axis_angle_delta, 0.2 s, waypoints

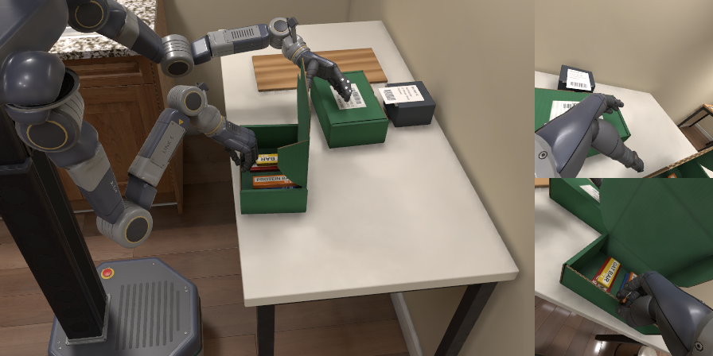R 423 -17 67, 1 0 -100, 100 -7 1, 0, tips 16 40 124, 27 51 124, 4 52 123, -12 52 122, -27 52 109. L 667 138 143, -7 -90 -42, -100 7 0, 96, tips 15 12 123, 22 -105 124, 4 -106 125, -13 -107 122, -28 -104 102. Base. Camera 374 -983 973, 8 70 -71, 99 -12 0

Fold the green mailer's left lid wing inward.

right position: -0.1 0.1 -1.1; rotation: -0.14 0.96 -0.24 0.7; thumb: 0.3 3.2 -1.7; index: -0.7 -1.3 -0.6; middle: 0.1 -0.6 -0.3; ring: 0.0 -0.4 -0.2; little: 0.1 -0.2 -0.1
left position: 0.2 0.2 -0.1; rotation: -0.41 0.91 0.06 0.1; thumb: 0.0 -0.1 0.0; middle: 0.0 0.1 0.0; ring: 0.0 0.0 0.0; little: 0.0 0.0 0.0
base: 0.0 0.0 0.0
